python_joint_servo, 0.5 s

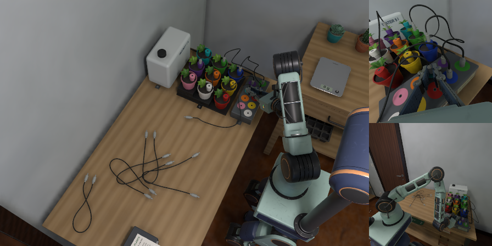R joints 54 59 -21 127 140 78 -168, 337 -448 70, 78 -44 -45, -49 -87 0, 12. Torso joints 400. Base. Camera 179 608 1511, 22 -44 -87, -89 -45 0
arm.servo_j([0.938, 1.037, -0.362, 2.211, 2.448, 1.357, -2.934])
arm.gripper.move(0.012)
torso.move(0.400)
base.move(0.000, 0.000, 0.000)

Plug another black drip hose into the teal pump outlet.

arm.servo_j([0.936, 1.044, -0.362, 2.206, 2.455, 1.363, -2.938])
arm.gripper.move(0.024)
torso.move(0.401)
